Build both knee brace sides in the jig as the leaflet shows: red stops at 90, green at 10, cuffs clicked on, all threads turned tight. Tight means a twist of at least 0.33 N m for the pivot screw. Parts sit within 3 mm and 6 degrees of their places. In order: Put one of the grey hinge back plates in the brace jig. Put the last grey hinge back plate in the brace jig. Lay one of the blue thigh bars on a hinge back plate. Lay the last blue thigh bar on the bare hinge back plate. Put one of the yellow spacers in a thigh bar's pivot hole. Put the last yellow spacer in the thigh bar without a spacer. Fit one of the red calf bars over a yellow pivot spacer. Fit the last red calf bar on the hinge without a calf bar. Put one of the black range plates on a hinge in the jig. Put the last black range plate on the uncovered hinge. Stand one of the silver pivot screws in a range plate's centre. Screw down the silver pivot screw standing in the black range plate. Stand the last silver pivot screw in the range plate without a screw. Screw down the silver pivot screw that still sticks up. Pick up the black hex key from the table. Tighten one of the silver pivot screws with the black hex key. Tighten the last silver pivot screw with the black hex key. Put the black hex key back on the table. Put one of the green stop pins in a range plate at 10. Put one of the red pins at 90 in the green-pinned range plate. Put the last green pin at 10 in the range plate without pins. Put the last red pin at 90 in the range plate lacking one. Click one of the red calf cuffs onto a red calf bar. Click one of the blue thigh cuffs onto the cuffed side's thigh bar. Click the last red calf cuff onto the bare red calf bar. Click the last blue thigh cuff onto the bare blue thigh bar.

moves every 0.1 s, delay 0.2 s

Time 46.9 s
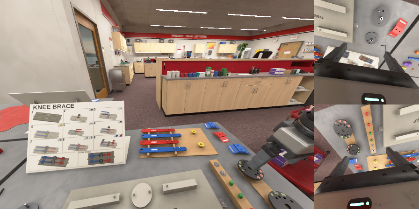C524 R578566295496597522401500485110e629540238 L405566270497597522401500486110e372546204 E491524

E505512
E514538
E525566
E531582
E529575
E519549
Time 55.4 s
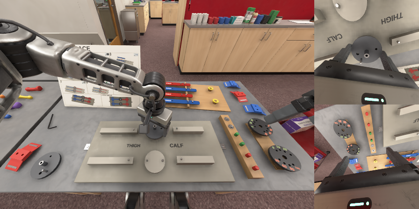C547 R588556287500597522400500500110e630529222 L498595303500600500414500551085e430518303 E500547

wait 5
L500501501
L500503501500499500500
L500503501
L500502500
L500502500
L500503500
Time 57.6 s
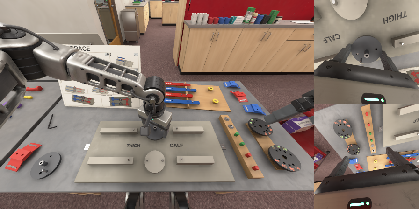C547 R588556287500597522400500500110e630529222 L498599303500600500413500550087e430519303 E500547

hold
L500499500
L500497500
L499489500
L499478500
L489475500500496500500
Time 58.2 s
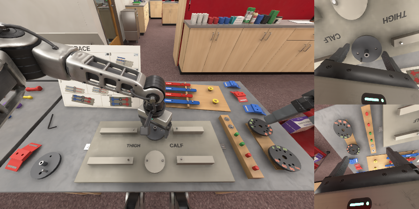C547 R588556287500597522400500500110e630529222 L498596303500600500413500550096e430518303 E500547

L469481499500489500500
L451489496500483500508e453490482
L442495494500480500500e444492474
L439499492500479500500e442497467
L439500490500478500500
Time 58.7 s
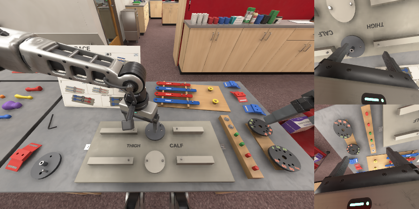C547 R588557287500597522400500500110e630529222 L479588302500600501404500529104e410513295 E500547

L439500487499478500500
L439501485499478501500
L439501483500477501500
L440501480500477501500
L440500477499478501500
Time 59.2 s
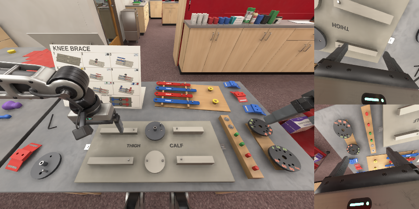C547 R588556287499597522400499500110e630529222 L446588295501600501401501488104e381517267 E500547

L441500476499478501500
L443501474500478501500
L444501471500478501500e501536419
L449503472499480501500
L458507476499484501500
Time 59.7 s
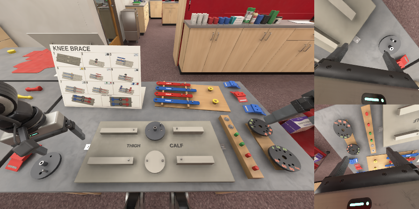C547 R588556287499597522400499500110e630529222 L415588281501600501415501448104e371534223 E500547

L469509482499488501500
L481508489499493501500
L491505495500497501500
hold
hold
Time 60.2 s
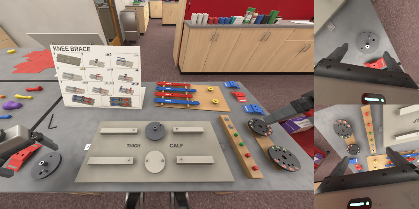C547 R588557287500597522400500500110e630529222 L401592273500600500426501433104e376541205 E500547

hold
hold
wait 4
L500504500
L500508500
L500514500499500500500e499501500
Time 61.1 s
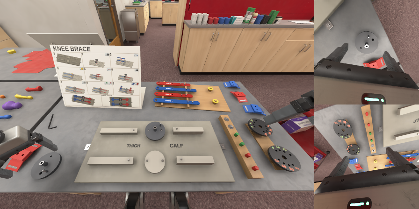C547 R588557287500597522400500500110e630529222 L401592273500600501426500433104e376541205 E500547

L500519500e499500501
L500522500e499499501
L500521499e500500501
L500515500e499498501
L500509500e498493502
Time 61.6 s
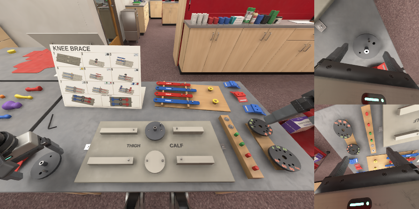C547 R588556287500597522400500500110e630529222 L401602272500600499426500433104e376540205 E500547

L500505500e499497501
hold
hold
hold
L501500500500500500460
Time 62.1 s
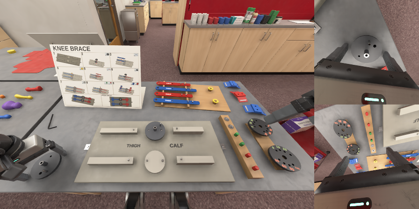C547 R588556287500597522400500500110e630529222 L401605272500600500426500433104e375539206 E500547

L501500500500500500460
L500500500500500500460
L500500500500500500490
L500500500500500500490
L500500500500500500490
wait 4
L500497500
L500493500
L500483500
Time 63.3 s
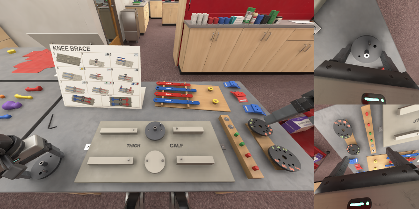C547 R588556287500597522400500500110e630529222 L401605272500600500426500433085e375539206 E500547

L501473501
L507464504500497500500
L516461509500493500500
L531473517500486500500
L545488524499479500500
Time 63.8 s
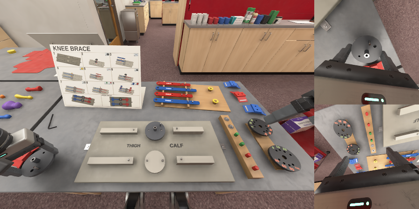C547 R588556287500597522400500500110e630529222 L403591274500600500428500430085e374538209 E500547

L554496525499475500500
L558499522500474499500
L560500517501473499500e511469577
L561501513501472499500e523469578
L563500509500472499500e533470576
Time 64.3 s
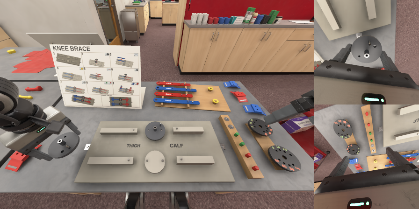C547 R588556287500597522400500500110e630529222 L429586285499600499463499407085e372523248 E500547

L563500503500471499500
L563500498500471499500
L563501493500472499500
L563501487500472499500e563489550
L561500483500473499500e566491541
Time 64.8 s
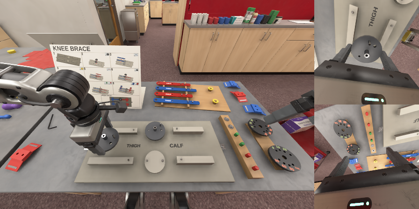C547 R588556287500597522400500500110e630529222 L463586287499600499515499401085e397512285 E500547

L558501480500474499500e568495532
L554505477500476499500e566499524
L541514481500482499500
L526521488500489499500
L512521494500494499500
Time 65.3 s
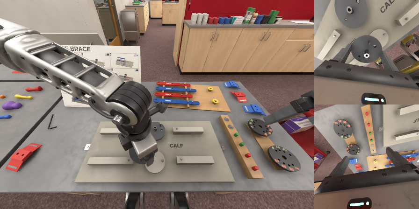C547 R588556287500598522400500500110e630529222 L493587277500600500559500419085e432510302 E500547

L504516497
L501508499
L501502500
hold
hold
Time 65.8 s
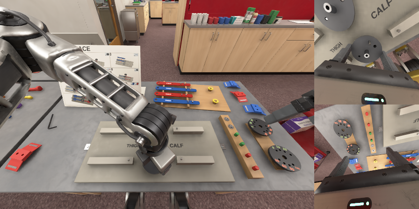C547 R588556287500597522400500500110e630529222 L498595274500600500565500424085e437515303 E500547

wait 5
L500502500
L500504500
L500503500
L500502500
L500503500
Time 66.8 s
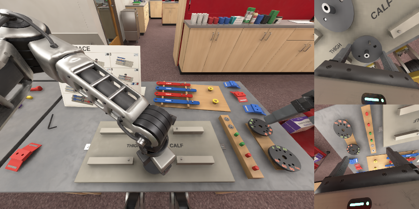C547 R588556287500597522400500500110e630529222 L498596274500600500565500424085e438515303 E500547

L500503500
hold
hold
L500500500
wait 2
L500502500
L500504500
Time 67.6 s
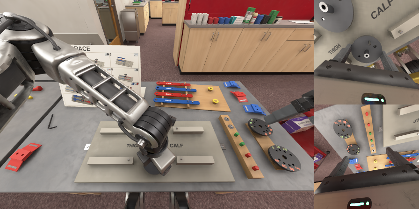C547 R588556287500597522400500500110e630529222 L498598274500600500565499424085e438516304 E500547

L500504500
hold
hold
L500501500500500500511
hold
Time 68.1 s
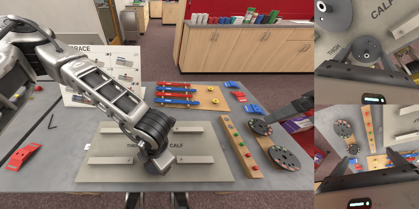C547 R588556287500597522400500500110e630529222 L498599274500600500565500424085e438517304 E500547

hold
hold
L500498500
L499496500
L499489500
